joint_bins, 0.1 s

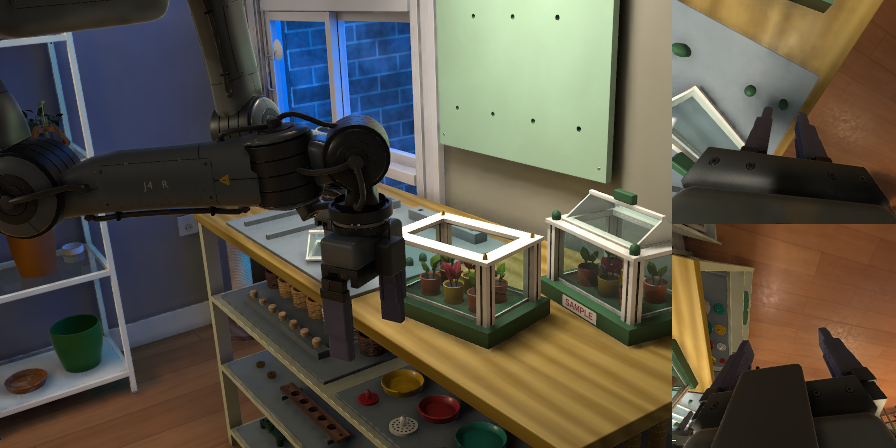R joints 16 -10 -30 79 -2 -98 34, 463 22 254, 0 0 -100, 0 -100 0, 94. L joints 10 -5 100 81 28 -72 45, 15 565 76, 0 0 -100, -14 -99 0, 34. Torso joints 731. Base. Camera 910 -600 643, -58 75 -32, 80 59 -7

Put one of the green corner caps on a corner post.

128 128 128 128 128 128 128 255 128 129 129 126 127 129 128 92 128 128 128 128
